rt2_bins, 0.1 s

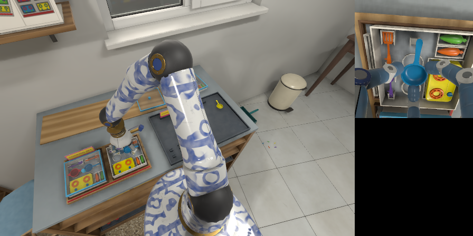R 437 168 70, 1 1 -100, -89 46 -1, 34, tips 0 -25 146, 23 13 146, -21 12 146. Base. Camera 7 118 781, 55 -27 -79, -44 -90 0

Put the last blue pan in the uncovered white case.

0 129 129 122 128 129 133 220 128 128 128 128 128 128 128 128 128 128 128 128
